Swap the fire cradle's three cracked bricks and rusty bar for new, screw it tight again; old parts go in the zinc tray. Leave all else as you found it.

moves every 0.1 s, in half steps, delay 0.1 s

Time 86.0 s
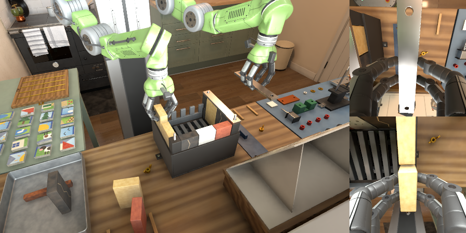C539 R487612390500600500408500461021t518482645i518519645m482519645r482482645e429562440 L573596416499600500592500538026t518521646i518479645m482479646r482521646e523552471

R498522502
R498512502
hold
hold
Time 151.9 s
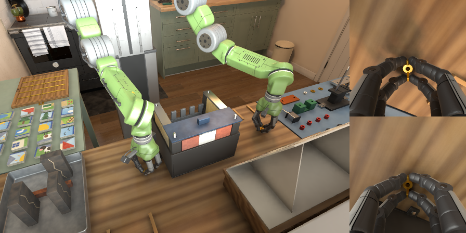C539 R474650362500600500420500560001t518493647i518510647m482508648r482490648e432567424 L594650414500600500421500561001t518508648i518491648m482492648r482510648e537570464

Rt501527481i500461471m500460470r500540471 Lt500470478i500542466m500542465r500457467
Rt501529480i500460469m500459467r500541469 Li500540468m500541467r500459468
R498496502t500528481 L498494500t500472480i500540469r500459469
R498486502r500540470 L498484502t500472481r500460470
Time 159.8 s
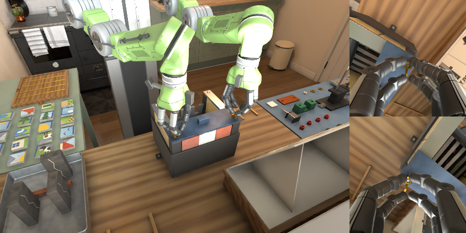C539 R499599360499600501542499591003t518491645i518511646m482508646r482490646e448552416 L550598382500600500585500448003t518509646i518490646m482492646r482510646e519550452

R498500502500386500500t500497501i500502501 L498500500500386500500t500502500i500498500
R498500502500386500500r500498501 L498500500500386500500t500502501i500498500
R498498502500388500500t500498501 L498500502500388500500
R498498502500388500500t500499500i500501500 L498498502500388500500i500499501
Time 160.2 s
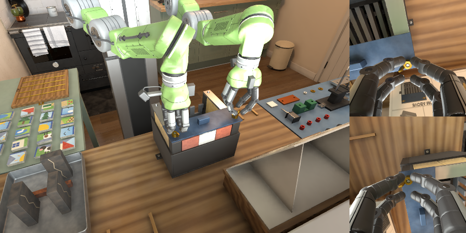C539 R499599360499600500464499593008t518488646i518512647m482512646r482487646e448549416 L550599382500600500597500526008t518512646i518488646m482487647r482512646e520554451

R498498502500386500500t500499500 L498498502500386500500
R496498503500386500500 L498498502500386500500
R496498503500386500500 L498498502500386500500
R498498502500386500500 L498498502500386500500
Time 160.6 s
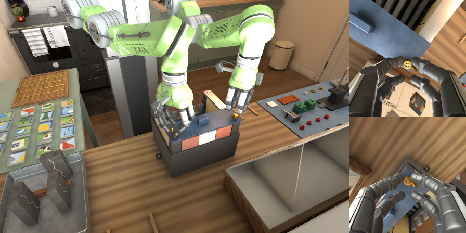C539 R499598361499600500408499539010t518487647i518513647m482513646r482487647e447546417 L550599382500600500548500587010t518513646i518487647m482487647r482512646e520557451

R498500500500386498500 L498498500500386500500
R498498502500388498500 L498498502500388500500
R496498503500388500500 L498498502500388500500
R498498502500394500500 L498498502500394500500
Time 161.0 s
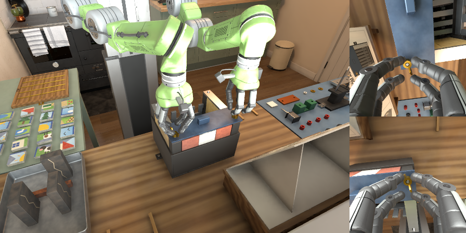C539 R499599360500600499408500460010t518487647i518513647m482513646r482487647e446543418 L550599382500600500470500596010t518513646i518487647m482487647r482512646e521560450

R498498502500430500500 L498498502500430500500
R498498500500472500500
hold
hold
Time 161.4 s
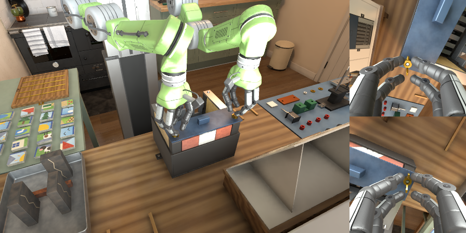C539 R499599360500600499432499427010t518487647i518513647m482513646r482487647e446541418 L550599382500600500435500576010t518513646i518487647m482487647r482512646e521562449

R498514502500534500500 L496512503500534500500
R498526502500570500500 L496524503500568500500e496500503
R496522503500598500500 L496522503500598500500
R498506502498614498500 L498506500500616500500
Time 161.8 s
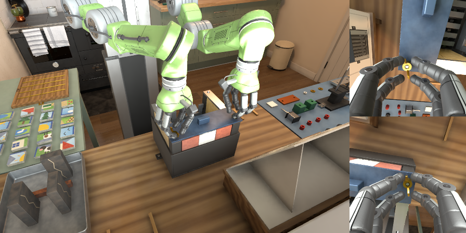C539 R499602360500600500412499452010t518487647i518513647m482513646r482487647e447543417 L550602382500600500461499592011t518513646i518486647m482487647r482513646e521562450

R496500503498624500500 L498500502500626500500
R496500503500628500500m500499500 L498498502500626500500i500502499
R498498502500628500500 L498498502498626500500
R498498502500626500500 L498498502500626500500r500499500
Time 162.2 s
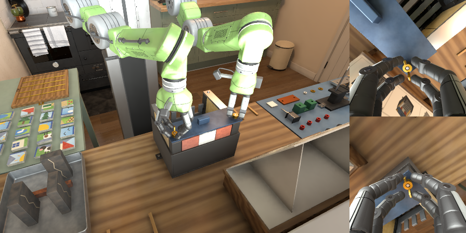C539 R499602360499600500407499537011t518486647i518513647m482514647r482487647e447547417 L550602382500600501546499589011t518513646i518486647m482487647r482514646e520560450

R498498502500626500500m500498500 L498498502500626500500
R498500502500626500500t500502500 L498498502500626500500i500503499
R500498502500626500500m500497500 L498498502500626500500
R500498502498626500500t500502499 L498498502500626500500
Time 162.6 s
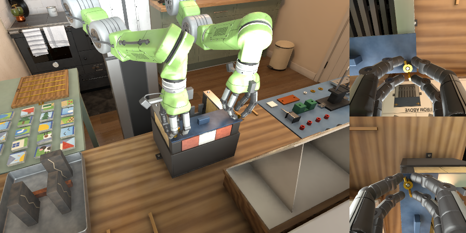C539 R499602360499600501470499595010t518487647i518513647m482515647r482487647e447551417 L550602382500600500598500519011t518513647i518486647m482487647r482514647e520557451

R498500502500626500500 L498498502500626500500i500503499r500498500
R498500500500628500500m500497499 L498498502500628500500i500503499
R498498500500628500500m500497499 L498500502498628500500
R498496502500610500500m500497498 L498496502498610500500i500503499r500497499
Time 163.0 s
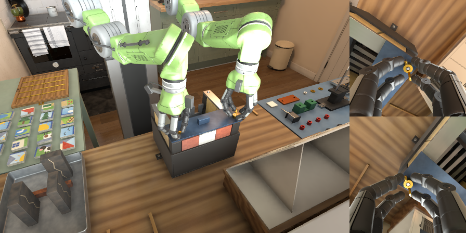C539 R499603360500600501556499583010t518488646i518513647m482514647r482487647e448554416 L550602382500600500576500435010t518513647i518487647m482487647r482514647e520554452

R498484502500528500500m500497498e501506496 L498484502500528500500e500476500
R498474502500440500500t501500500 L498472502500440500500i500503499
R498476502500390500500 L496476503500390500500i500502499
R496490503500380500500t500499501m500501501 L498490502500380500500i500499500r500501500
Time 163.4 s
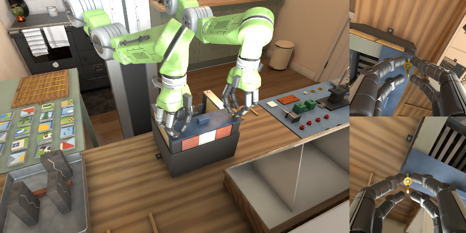C539 R499599360500600501559500581009t519488646i518513647m482511646r482487647e448555416 L550599382500600500574500433008t518513647i518489646m482487647r482512646e520550452

R496498503500378500500 L498496500500380500500i500498501
R498498500500378500500m500502501 L498498500502378500500
R498498502500378500500 L498500502502378500500
R498500502500380500500 L498498502500380500500
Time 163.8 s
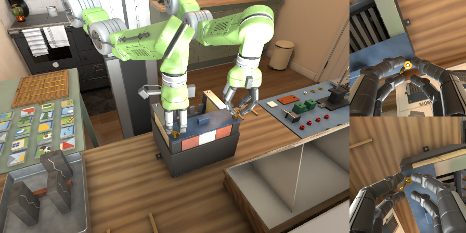C539 R499599360499600500477499597010t519487647i518513647m482513647r482487647e448551416 L550599382500600500599500513009t518513647i518488647m482487647r482513647e520554451

R498498502500380500500 L498498502500380500500
R498498502500380500500 L498498502500378500500
R496498503500378500500 L498498502500378500500
R496498503500378498500 L498498502500380500500
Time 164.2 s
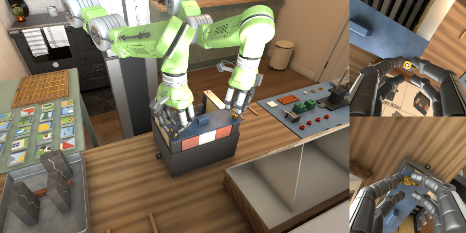C539 R499599361499600500411499546010t519487647i518513647m482513647r482487647e448548417 L550599382500600500555500584009t518513647i518487647m482487647r482513647e520557450

R498498502500378498500 L498498502500380500500
R498500500500380500500 L498498502500380500500
R498498500500380500500 L498498502500378500500
R496498503500388500500 L498498502500386500500
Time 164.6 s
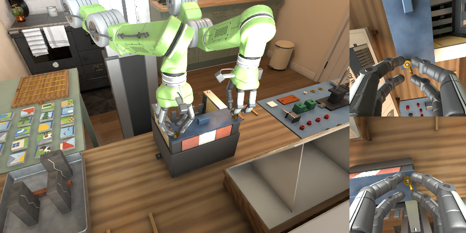C539 R499599360500600499407499463010t519487647i518513647m482513647r482487647e447546417 L550599382500600500473500596009t518513647i518487647m482487647r482513647e521560450

R496498503500426500500 L498498502500428500500
L496498503500472500500
hold
hold
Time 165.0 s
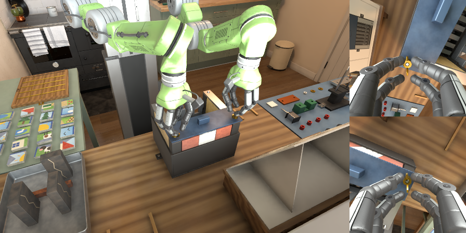C539 R499599360500600499432499427010t519487647i518513647m482513647r482487647e446543418 L550599382499600500435500576009t518513647i518487647m482487647r482513647e521562449

R498514502500532500500 L498512500500534500500
R498526502500568500500 L498524500500568500500
R498522502500600500500 L498522500500598500500
R498506502498616498500 L498508502500616500500
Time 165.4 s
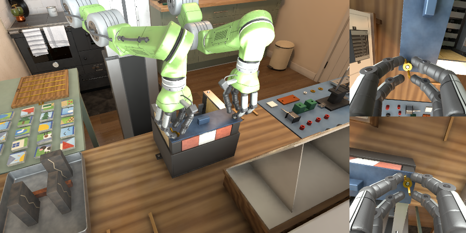C539 R499602361500600500413499451011t519486647i518513647m482514647r482487647e447545417 L550602382499600500461500592010t518513647i518486647m482487647r482513647e521563449

R498500502498624500500t500501499m500499500 L498500502500626500500
R498498502500626500500 L496498503500626500500
R498498502500628500500 L498498502500626500500r500498500
R498500502500628500500t500502499m500497499 L498498502500626500500i500502499
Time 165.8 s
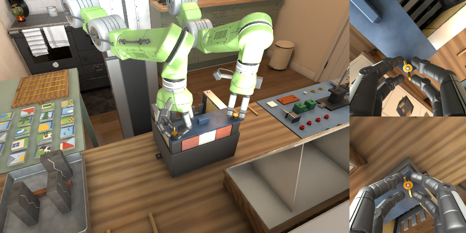C539 R499602360499600500403499525011t519486647i518513647m482515647r482487647e447549417 L550603382500600501536499593011t518513647i518486647m482487647r482514647e520561450

R498498502500626500500 L498498502498626500500
R498498502500626500500 L498500502498626500500r500498499
R498498502500626500500m500496499 L498498502500626500500i500502499r500497499
R498498502498626500500 L498498502500628500500i500503499
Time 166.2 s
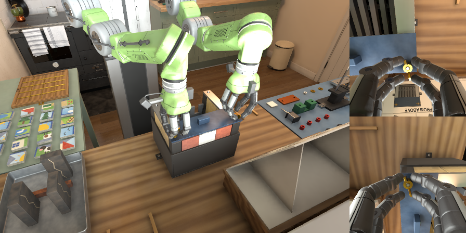C539 R499603361499600501470499595011t519487646i518513647m482514647r482487647e447552416 L550603382500600500598500519011t518513647i518486647m482487647r482514647e520559451

R498498502498626500500m500496499 L498498502500628500500
R498498502500628500500m500496498 L498498502500626500500r500497499
R498498500500626500500 L498498502500626498500
R498496500500610500500t500502500 L498496502498610500500
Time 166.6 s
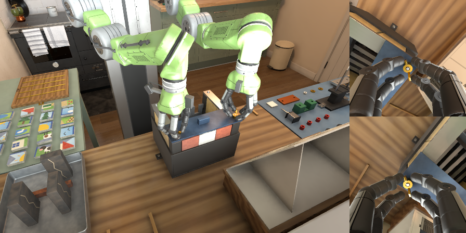C539 R499603361499600501556500583010t519487646i518513647m482513647r482487647e448555416 L550603382500600500576500435010t518513647i518486647m482487647r482514647e520556452

R498484500500528500500e503504495 L498484502500528500500i500503499e500474500
R498472502500440498500 L498472502500440500500
R498478502500390500500 L496476503500390500500
R496492503500380500500t500499500m500501501 L496490503500380500500i500499500r500501500
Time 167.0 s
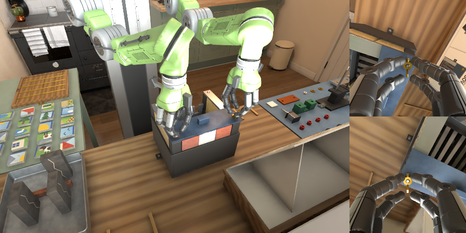C539 R499599360500600501558500581009t519489646i518513647m482511645r482487647e448556415 L550599382500600500574500433008t518513647i518489646m482487647r482511646e520552452

R496498503500380500500m500502501 L498498502500378500500i500498501
R498498502500380500500m500502501 L500498500500380500500
R498498502500378500500t500499500 L498498500500380500500
R498498502500378500500 L498498502500380500500
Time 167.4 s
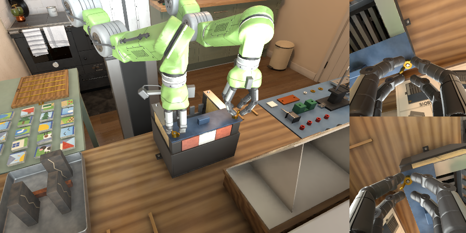C539 R499599361499600500477499597010t519488646i518513647m482512646r482487647e448553416 L550599382500600500599500512009t518513647i518487647m482487647r482512646e520555451

R498498502500378500500 L498498502502378500500
R496500503500380500500 L498498502500378500500
R498498502500380500500 L498498502500380500500
R496498503500380500500 L498498502500380500500
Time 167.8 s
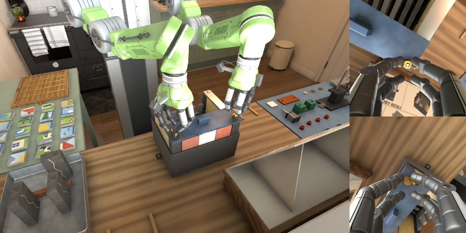C539 R499599361499600500411499546010t519487646i518513647m482512646r482487647e448550416 L550599382500600500555500583009t518513647i518487647m482487647r482513646e520558450

R498498502500378500500 L498498502500380500500
R498498500500378500500 L498498502500380500500
R498500502500380500500e502492498 L498498502500378500500e501502496
R496498503500388498500 L498498500500386500500
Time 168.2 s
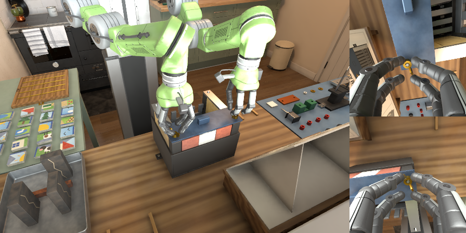C539 R499599361499600499407499462010t519487646i518513647m482512646r482487647e447547417 L550599382500600500473500596009t518513647i518487647m482487647r482513646e521561449

R496498503500426498500 L496498503500426500500
hold
hold
R498498502500500500500
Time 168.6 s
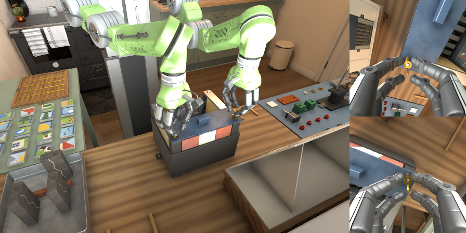C539 R499599361500600499432500427010t519487646i518513647m482512646r482487647e446547418 L550599382500600500435500576009t518513647i518487647m482487647r482513646e521561449

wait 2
R498514502500534500500 L498514502500532500500
R498526502500570500500 L498526502500568500500
R498522502500600500500 L498522502500598500500
R498506500500614500500 L498506502500616500500
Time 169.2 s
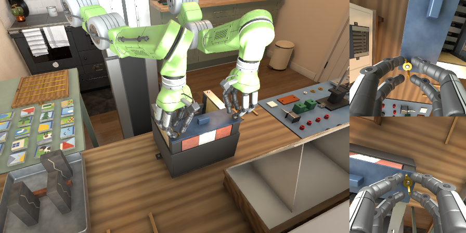C539 R499602361500600499417500445010t519487646i518513647m482513647r482487647e447548418 L550602382499600500454499589010t518513647i518486647m482487647r482513646e521562450

R498500502500624500500 L498498502500624500500
R498500502500626500500 L498498502500626500500r500499500
R498500502498626500500t500501500 L498498502500626500500i500502499
R498498502498626500500 L498500502500628500500
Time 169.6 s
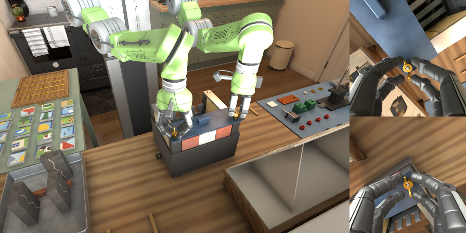C539 R499603361499600500403499525011t519486647i518513647m482514647r482487647e447552417 L550603382500600501536500593011t518513647i518486647m482487647r482514647e520560450

R498498502500628500500 L498498502498628500500i500503499
R498498500500628500500m500498499 L498498502500626500500i500503499r500498500
R498498502500626500500t500502500m500497499 L498498502500626500500
R498498502500626500500 L498498502500626500500i500503499
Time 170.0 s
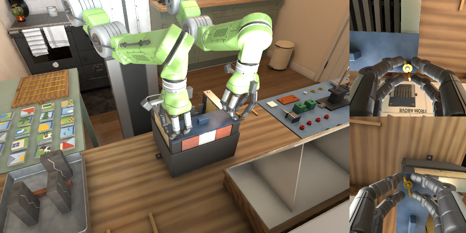C539 R499603361499600500460499592011t519486647i518513647m482514647r482487647e448554416 L550603382500600500595500530011t518513647i518486647m482487647r482514647e520558451

R498498502500626500500 L498498502500626500500
R498498502500628500500m500497499 L498498502500626500500i500503499r500497499
R498500502500626500500m500497499 L498498502500628500500i500504499
R498496502500610500500t500502499 L498496502498610500500
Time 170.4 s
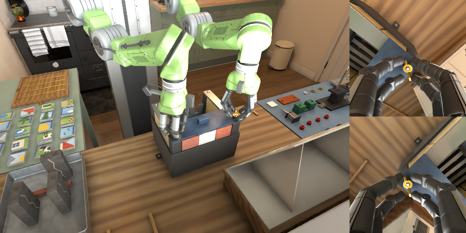C539 R499603361499600501547499589010t519487647i518513647m482514647r482487647e448556416 L550603382500600500583500444010t518513647i518486647m482487647r482514647e520555452

R498484500500530500500 L498484502498530500500r500497498
R498474500500440500500 L498472502500440500500
R498478502500390500500t500501499 L498476502500390500500i500502499r500498499
R499490504500378500500t500499500m500501500 L498490502500378500500i500499500r500501501
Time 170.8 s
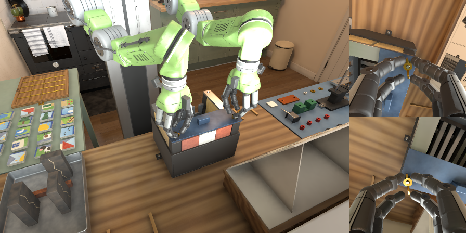C539 R499600360500600501567500574009t519488646i518513647m482512646r482487647e448556415 L550600382500600500566500425008t518513647i518489646m482487647r482511646e520553452

R498496502500378500500 L498498502502378500500i500498500
R496498503500378500500m500502501 L498498500502380500500i500498501
R498498500500380500500 L498498500500380500500r500501500
R498500502500380500500 L498500502500378500500
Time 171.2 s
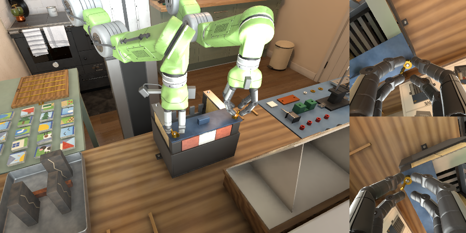C539 R499599361499600501487499599010t519488646i518513647m482512646r482487647e448553416 L550599382500600500600500502009t518513647i518488646m482487647r482512647e520556451

R498498502500380498500 L498498502500378500500
R496498503500378500500 L498498502500380500500
R496498503500378500500 L498498502500380500500
R498498502500380500500 L498498502500380500500
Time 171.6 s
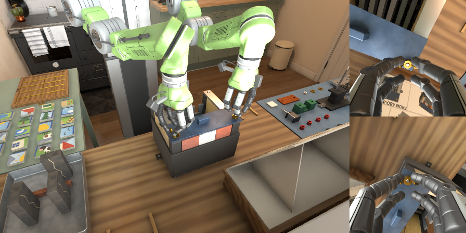C539 R499599361499600500417499555010t519487646i518513647m482513647r482487647e448551417 L550599382500600500564500577009t518513647i518487647m482487647r482513647e521559450

R498500502500380500500 L498498502500378500500
R498498500500380500500 L498498502500380500500
R496498503500378500500 L498498502500380500500
R496498503500386498500 L498496502500386500500e501498496
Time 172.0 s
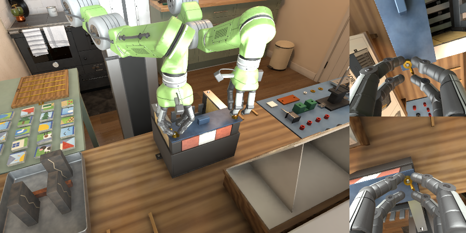C539 R499599361499600499404499473010t519487646i518513647m482513647r482487647e447548417 L550599382500600500483500599009t518513647i518487647m482487647r482513647e521562449

R498498502500426498500 L496498503500426500500
hold
R496500503500496500500 L498498502500496500500
hold
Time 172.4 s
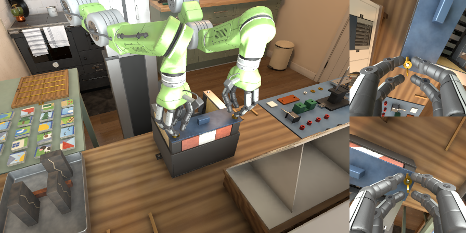C539 R499599361500600499432500427010t519487646i518513647m482513647r482487647e446545418 L550599382499600500435500576009t518513647i518487647m482487647r482513647e521562449

hold
R498512500500534500500 L498512502500534500500
R498524502500568500500 L496524503500568500500
R498522502500598500500 L496522503500600500500
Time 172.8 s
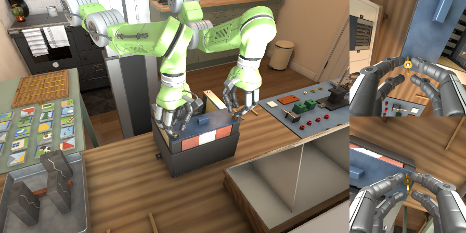C539 R499600361500600499426500433010t519487646i518513647m482513647r482487647e446546418 L550600382499600500441500581009t518513647i518487647m482487647r482513647e521562449

R498508502500616500500 L498508500500616500500
R498500500500626500500 L498500502500624500500r500499500
R498498500500626500500m500498499 L496498503500626500500i500501499
R498498502500626500500 L496498503498626500500
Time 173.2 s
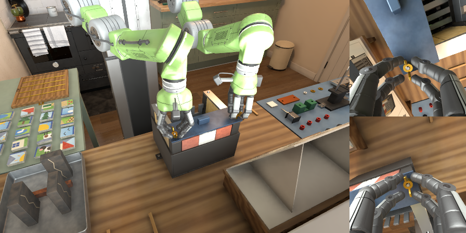C539 R499603361499600500400499503011t519486647i518513647m482514647r482487647e447550417 L550603382500600501514499599011t518513647i518486647m482487647r482514647e521561450

R498498502498626500500 L498498502498626500500i500502499
R498500502498626500500m500497499 L498498502500626500500r500497499e498480502
R498498502500628500500 L498498502500628498500
R498498502500628500500m500497499 L498498502500626500500i500503499
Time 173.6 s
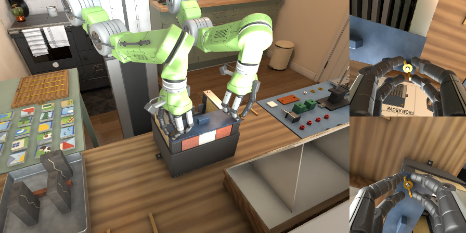C539 R499603361499600500432500573011t519486647i518513647m482515647r482487647e447553417 L550603382500600500580500560011t518513647i518486647m482487647r482514647e520559451

R498498502500626500500m500496499 L498498502500626500500r500497499
R498498500500626500500t500502500 L498498502500626500500
R498498500500626500500 L498498502500626500500i500503499r500497499
R498498502500626500500 L498498502500626500500r500497499
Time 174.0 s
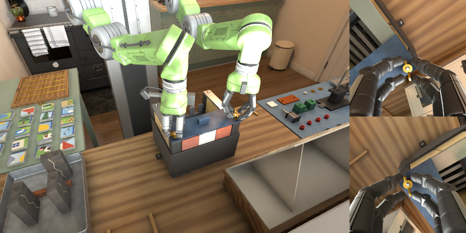C539 R499603361499600501514500599011t519486647i518513647m482514647r482487647e448555416 L550603382500600500597500475011t518513647i518486647m482487647r482514647e520556452

R498496502500612500500 L498496502498612500500i500503499
R498484502500530500500 L498484502498530500500
R498474502500440500500t499501499m500497499 L498472502500440500500r500497499
R496478503500390500500t500500499m500498499 L498474500500390498500
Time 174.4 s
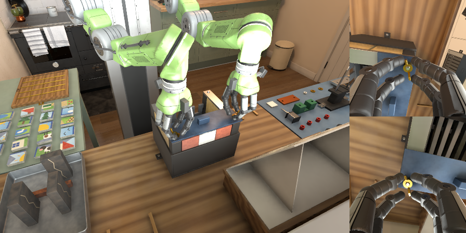C539 R499602360500600501578500562010t519487647i518513647m482512647r482487647e448556416 L550602382500600500553500415009t518513647i518487646m482487647r482513647e520554452

R496490503500380500500t500499500m500501500 L498490502500380500500i500499500r500501500
R496498503500378500500 L498498502500378500500i500498501
R498498500500378500500m500502501 L498498502500378500500
R498498502500378500500 L498500500502378500500
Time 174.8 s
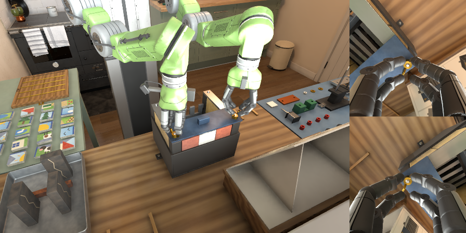C539 R499599361499600500509500600010t518487647i518513647m482511646r482487647e448553416 L550599382500600500598500480009t518513647i518488646m482487647r482512646e520555451

R498498502500378500500 L498500502500380500500
R498498502500378500500 L498498502500380500500
R498498502500380500500 L498498502500380500500
R498498502500380500500 L498496502500378500500
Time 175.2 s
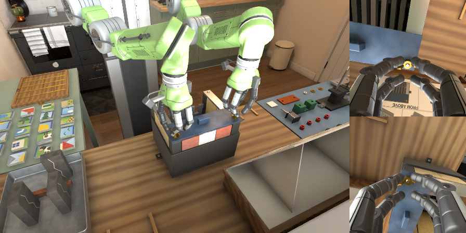C539 R499599361499600500430499571010t518487647i518513647m482513647r482487647e448550417 L550600382500600500579500561010t518513647i518487647m482487647r482512646e520558450

R498500502500380500500 L498498502500378500500
R496500501500380500500 L498498502500380500500
R498498500500378500500 L498498500500380500500
R496498503500378500500 L498498502500380500500
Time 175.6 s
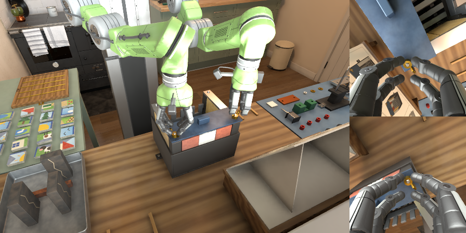C539 R499599361499600499400499494010t518487647i518513647m482513647r482487647e447548417 L550599382500600500505500600010t518513647i518487647m482487647r482513646e521561449

R498498502500386500500 L496498503500386500500
R498498502500428500500 L498496502500426500500
R498498502502472500500 L498498502
hold
